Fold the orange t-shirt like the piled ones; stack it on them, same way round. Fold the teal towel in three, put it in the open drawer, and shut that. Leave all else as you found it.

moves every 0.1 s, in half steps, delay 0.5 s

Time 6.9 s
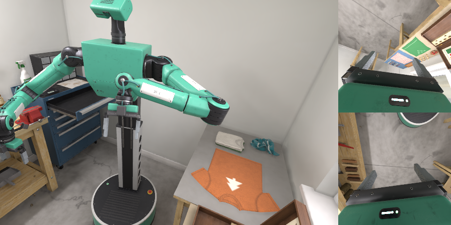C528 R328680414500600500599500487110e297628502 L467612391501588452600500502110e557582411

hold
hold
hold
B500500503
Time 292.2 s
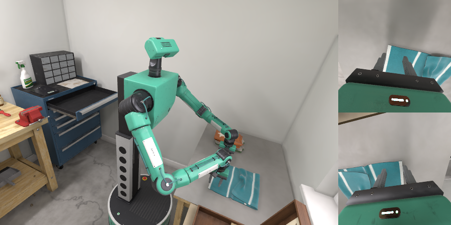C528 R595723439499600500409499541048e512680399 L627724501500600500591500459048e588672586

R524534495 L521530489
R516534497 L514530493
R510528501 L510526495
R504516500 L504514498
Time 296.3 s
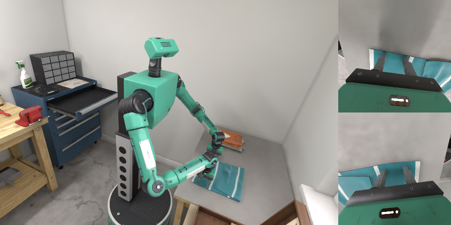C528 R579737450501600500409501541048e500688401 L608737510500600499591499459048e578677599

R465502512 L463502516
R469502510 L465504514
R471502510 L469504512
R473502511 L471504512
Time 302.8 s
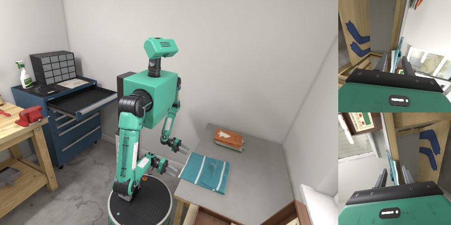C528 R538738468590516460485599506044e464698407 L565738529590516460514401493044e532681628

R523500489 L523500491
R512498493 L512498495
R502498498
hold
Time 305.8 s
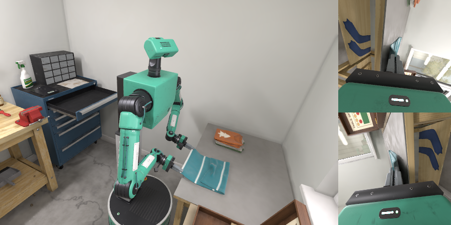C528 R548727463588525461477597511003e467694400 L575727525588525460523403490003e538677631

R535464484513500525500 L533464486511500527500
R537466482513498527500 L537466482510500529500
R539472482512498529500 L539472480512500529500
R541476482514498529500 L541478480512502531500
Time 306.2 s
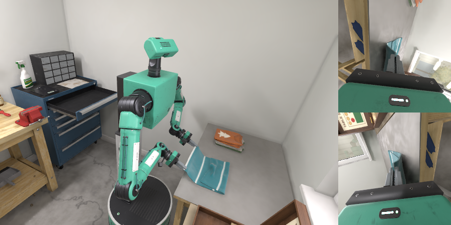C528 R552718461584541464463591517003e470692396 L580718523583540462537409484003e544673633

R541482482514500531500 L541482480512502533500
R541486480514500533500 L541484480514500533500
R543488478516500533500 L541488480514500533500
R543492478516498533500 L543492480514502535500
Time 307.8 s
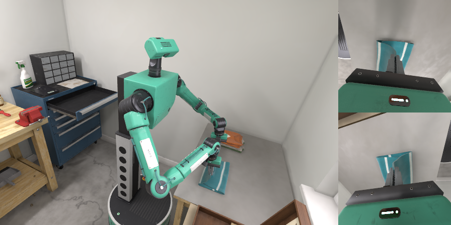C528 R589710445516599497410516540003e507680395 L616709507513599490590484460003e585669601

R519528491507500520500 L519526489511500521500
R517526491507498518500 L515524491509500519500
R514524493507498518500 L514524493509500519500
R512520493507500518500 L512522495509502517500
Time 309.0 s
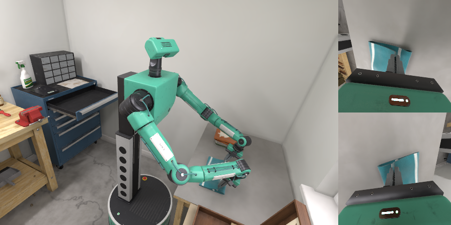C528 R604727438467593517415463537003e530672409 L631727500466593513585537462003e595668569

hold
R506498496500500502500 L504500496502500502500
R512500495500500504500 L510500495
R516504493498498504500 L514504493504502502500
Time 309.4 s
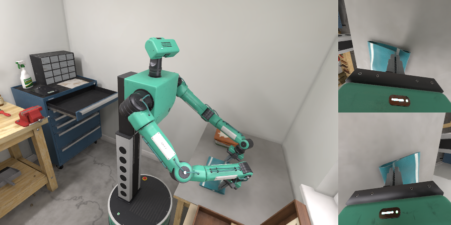C528 R604729438464591518416460537003e532671411 L631728500462591515583541463003e596668565

R516510493498498504500 L516510495
R512512495 L512512497502500502500
R506512496500500502500 L506512498
R502506498
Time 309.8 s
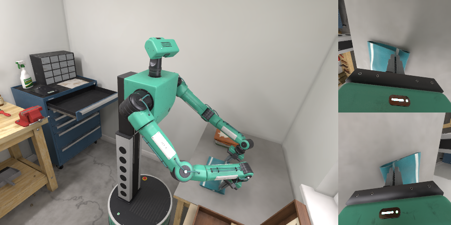C528 R605729438463591518417459537003e533670411 L632729499461591516583542463003e596668564

L498500500
L498498500
hold
hold
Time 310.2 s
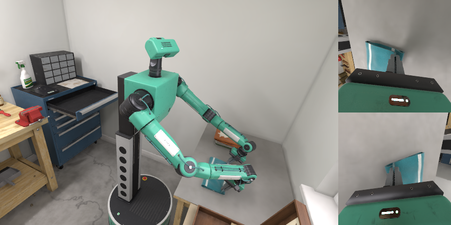C528 R609732436460590517418457536003e538666416 L636731498460590517582544463003e597666559

hold
hold
L496496500
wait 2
L498498500
hold
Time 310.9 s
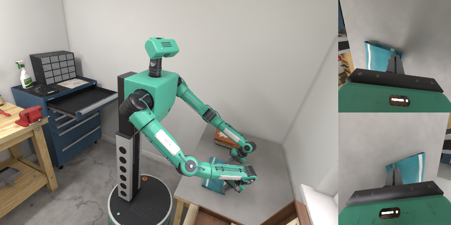C528 R609732436460590517418456537003e539666417 L636732498460590517582543463003e597666558

R498498502500500500515 L498498500500500500514
R498496502500500500509 L498498500500500500509
R496496500
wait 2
R498498500
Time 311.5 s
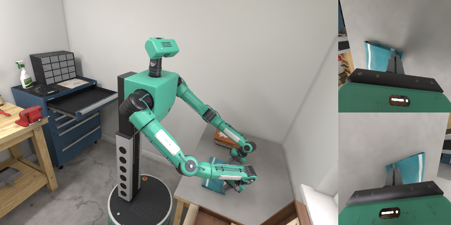C528 R609732436460590517418456537003e539666417 L636732498460590517582543463003e597666558

hold
hold
hold
R502488498500500498500 L502486498500500498500
R506478496500500496500 L506476496500500496500
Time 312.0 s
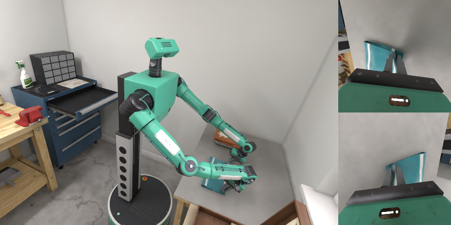C528 R609732436460590517418456537012e539666417 L636732498460590517582544463012e597666558

R508472494498502496500 L510472495500500496500
R506476494498502496500 L508474494500500496500
R504484496 L504482496
hold
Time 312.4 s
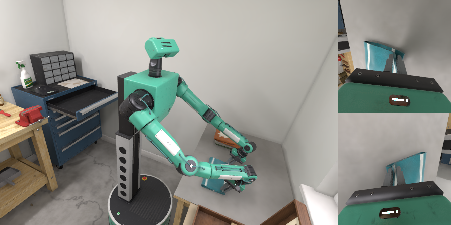C528 R609732436460590517418456537012e540666417 L636732498460590517582544463012e597666558

R498496500
hold
hold
hold
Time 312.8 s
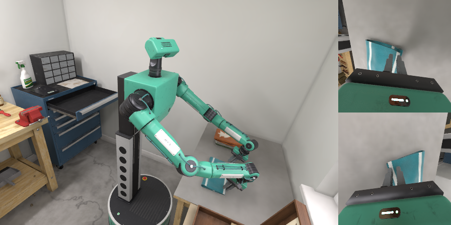C528 R612727435463591517417459538012e540665415 L638726497463591517583541463012e598664558

R492486504496500492532 L492486502494502492532
R486476507493500482500 L484476503491502483500
R473474513489498473500 L472474506489500475500
R465478518488498471500 L461478510486500471500
R454490525486500469500e440534459 L451490513484500469500e477518583
R450502529488500469500 L445502515486500469500
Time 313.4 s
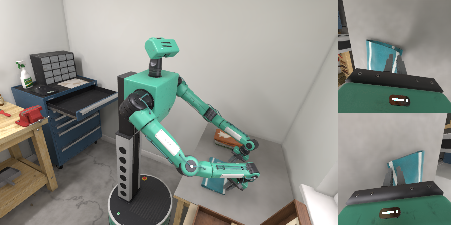C528 R612727435463591517417459538012e540664415 L639726497463591517583541463012e598664558

R450510529489500473500 L443510515487500475500
R456512526491500479500 L449512515491500481500
R475508517 L469508510495500490500
R490504505500500498500 L488502503498500496500
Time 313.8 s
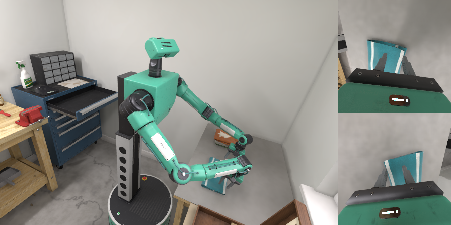C528 R607722438479597509411477539044e529671406 L633722498479597510588523460044e596667572

hold
hold
R504508498 L502508496
R510518497 L508520492
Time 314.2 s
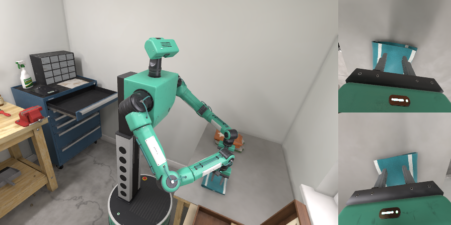C528 R598724444499600500409499540044e516678400 L622723501498600500591502459044e589671588

R514528495 L513530491502498500500
R514532493 L513534491
R510532495 L508532492
R504526496 L504526496
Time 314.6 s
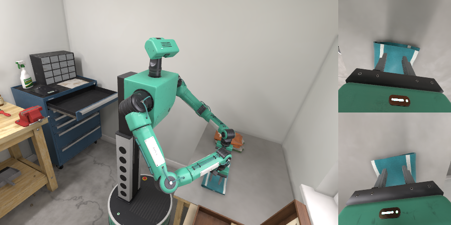C528 R597725444500600500409500540044e515679400 L621724502500600500591500459044e588671589

R500514498 L500514500
R498504500 L498504500
hold
hold
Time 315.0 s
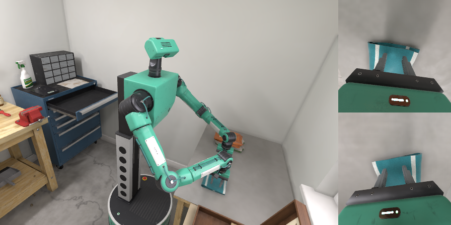C528 R600730443500600500409500540044e516679402 L624730500500600500591501459044e588673586

hold
hold
R498500500 L498500500
L498502500
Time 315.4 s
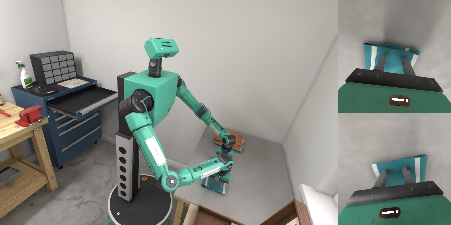C528 R601734443500600500409500540044e516680403 L625734499500600500591501459044e588674585

R498502500 L498504500
R498502500 L498504500
L498504500
L498504500
R498500500 L498504500
R498502500
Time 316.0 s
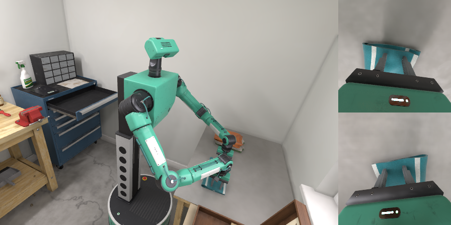C528 R601734443500600500409500540044e516680403 L625734499500600500591500459044e588674584

hold
hold
hold
R494500502 L492502504
R484500507 L484502507
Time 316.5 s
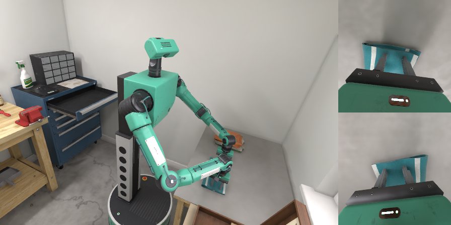C528 R601735443500600500409500540044e516680403 L625735499500600500591500459044e587674584

R475500511 L477504511
R473502511500502500500 L473502513
R471502510 L469502512
R469500510 L467504512
R467500512 L465504514
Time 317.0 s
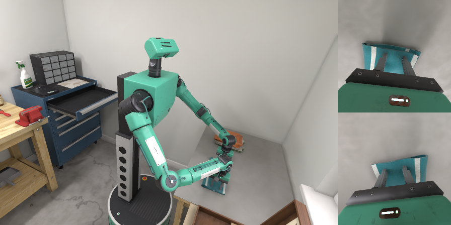C528 R600735443500600500409500540044e516680403 L624735499500600500591500459044e587674585

R465502514 L463502516
R461502516 L461504518
R457500518 L457504520
R455502519500500500500 L455502519
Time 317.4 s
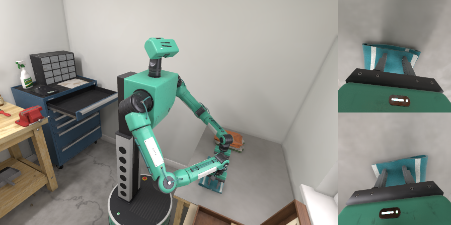C528 R596735445500600500409500541044e513682402 L620735502500600500591500459044e586675588

R455502519 L453504521
R455502519 L453504519
R455502517 L455502519
R455502519 L455502519
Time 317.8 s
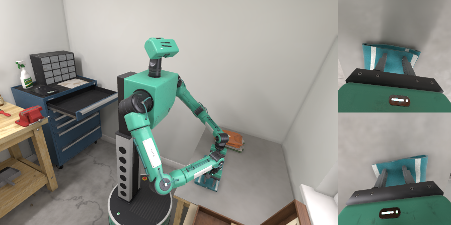C528 R589735448500600500409500541044e508684401 L613735504500600500591500459044e583676593

R455502517 L455504519500500500500
R457502518 L457504520
R459502516 L459502518
R463502516 L461502516
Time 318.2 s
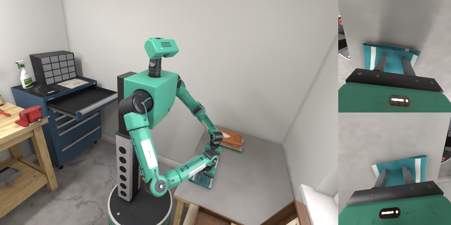C528 R580735452501600500409501541044e503686400 L604735508500600500591500459044e580676598

R465502514 L465504516
R467502512 L467504514
R471502510 L469502512
R473502511 L471502512
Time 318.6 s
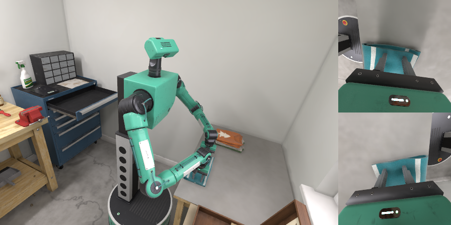C528 R572735456501600500409501541044e497688400 L597735512501600500591499459044e577676603

R473502511 L475504511
R480502507 L481504509
hold
R496502500 L494502502
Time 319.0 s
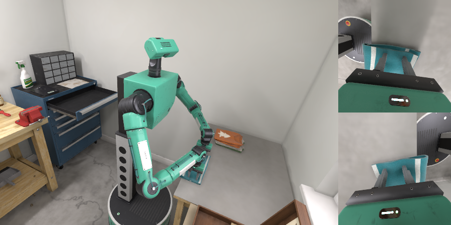C528 R564735459501600500409501541044e493689400 L589735515501600500591499459044e574676607

hold
hold
hold
R498494500e500492502 L496496500e500492500
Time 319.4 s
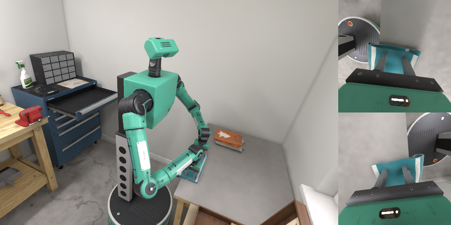C528 R560735461501600500409500541044e491690400 L585735517500600500591500459044e572676609

R498480500e500478502 L496480500e500478500
R498462500e502462500 L498462500e500464500
R498450500e504456498 L498450500e502456500
R498446498e504456498 L498446500e502456500
R498452498e502458500 L498452500e502458498
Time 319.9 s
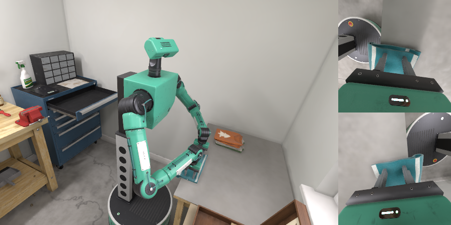C528 R560735462500600500409500541044e491690400 L584735518500600500591500459044e572676609

R498464500e500458500 L498464500e500460498
R498482500e498470502 L500482500e498472498
Re500488502 L498494498
hold
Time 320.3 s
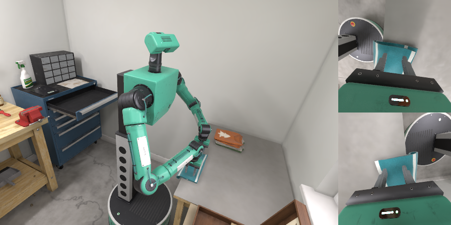C528 R560727462500600500409500541044e491684400 L584727518500600500591500459044e572669610

L498498500
hold
R498498500500500500522 L498498502500500500522
R492496504496500494500 L494496504496500494500
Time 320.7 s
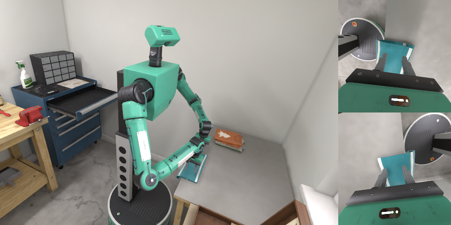C528 R560721461500600500409500541044e491675400 L584721518500600500591500459044e572661610

R486496505495500488500 L488494505495500488500
R481494509493500484500 L480494505493500484500
R481494509493500484500 L480494505493500484500
R481496509493500482500 L482494507493500482500
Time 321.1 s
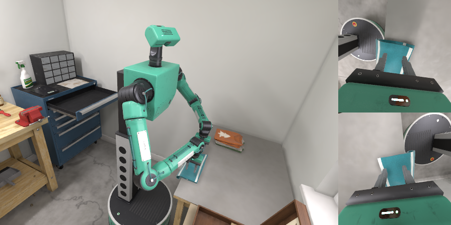C528 R560721461500600500409500541044e491675400 L584721518500600500591500459044e572661609

R481496509491500479500 L479496509491500481500
R477496511491500479500 L477496509489500479500
R477496511489500477500 L477496511489500477500
R475496513489500475500 L475496511489500475500
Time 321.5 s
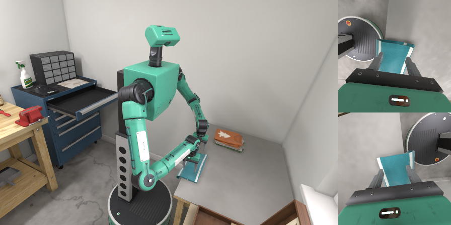C528 R557720463509599496409510541066e488676399 L582720519509600496591490460066e570661613

R473496513489500475500 L473496509489500473500
R473498513487500473500 L471496510490500471500
R471498514488500471500 L469498510488500471500
R469500516488500469500 L467500512486500469500
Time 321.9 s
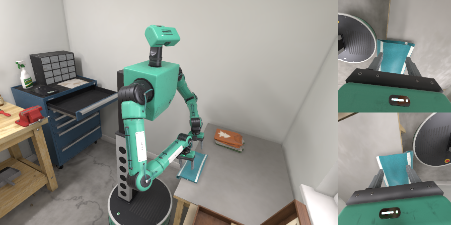C528 R553720465523597489412526540066e483677399 L578719521523597489588475461066e565660618

R467502516486500469500 L465500514486500467500
R467502516486500467500 L465502514486500467500
R467504516486500467500 L465504514486500467500
R469506516486500469500e479508515 L467506512486500467500
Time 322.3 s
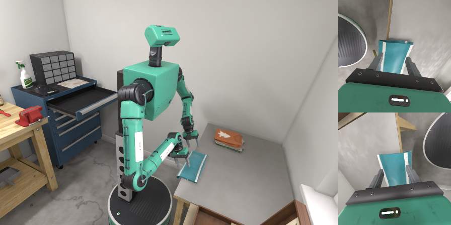C528 R548719468542589481419546536066e477678400 L572719523541589482581455464066e558660624

R473506517486500469500 L469506510486500467500
R475510513486500469500 L475508509486500469500
R477512513488500469500 L477510509488500469500
R481516511488500471500 L478514507488500471500
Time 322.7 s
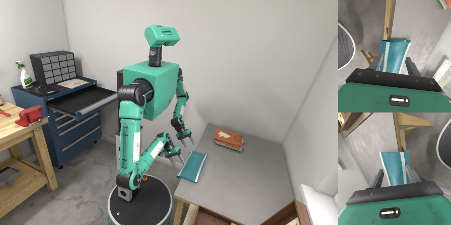C528 R541720471561575473432567531066e470680402 L565719526561575473568434470066e548660629

R481522511487500473500 L478520507487500473500
R483526511489500473500 L482526505489500473500
R485528511489500475500e503510526 L484530505489500475500
R488530507489500479500 L488530503489500477500
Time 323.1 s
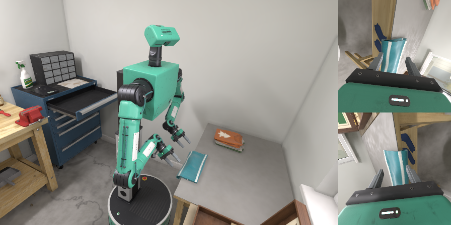C528 R536722474576555466449583522066e465682406 L560721528576556466551417478066e539661632

R494530504491500479500 L490530501491500479500
R496532502493500482500 L494528500493500482500e493522474
R500530500493500484500 L500528500493500484500
R510530495493500486500 L512528495493500486500
